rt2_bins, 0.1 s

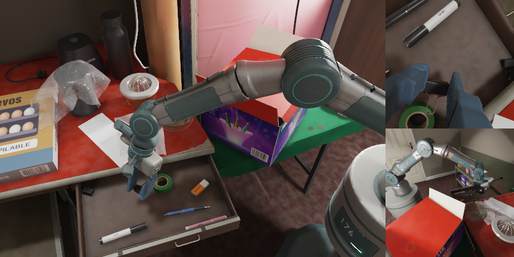R 716 -336 76, 32 4 -95, 48 -87 12, 30. Camera 744 204 850, -26 -64 -72, -92 39 -2

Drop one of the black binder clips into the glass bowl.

0 123 121 145 125 131 124 191
